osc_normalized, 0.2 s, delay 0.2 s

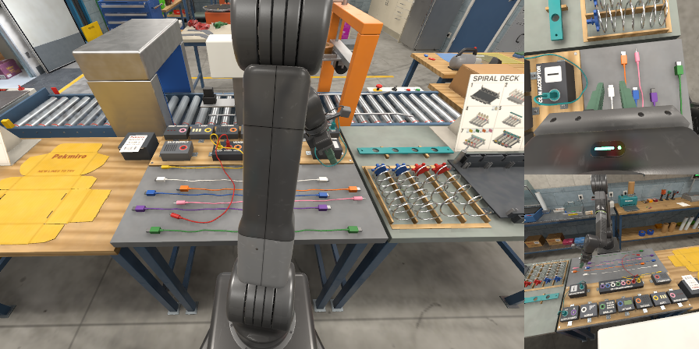R 474 -228 974, 0 -52 -86, -100 0 0, 28. Base. Head 0 45. Camera -87 0 1452, 71 0 -71, 0 -100 0

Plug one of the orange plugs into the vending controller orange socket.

[-0.082, -0.174, -0.140, -0.182, 0.000, -0.004, 0.50, 0.000, 0.000, 0.000, 0.000, 0.000]
